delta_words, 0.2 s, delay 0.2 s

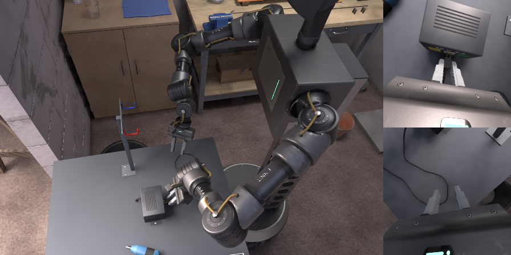R -27 1077 679, -16 87 -46, -94 0 34, 36. L -46 1094 453, -48 87 -10, -21 0 98, 17. Camera 1975, 3 80 60, 100 -3 0

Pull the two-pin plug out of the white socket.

R right 2 up 1 away 1 tipaway 0 L right 32 down 14 away 8 tipaway 1 cw 1 tipright 6 close 17
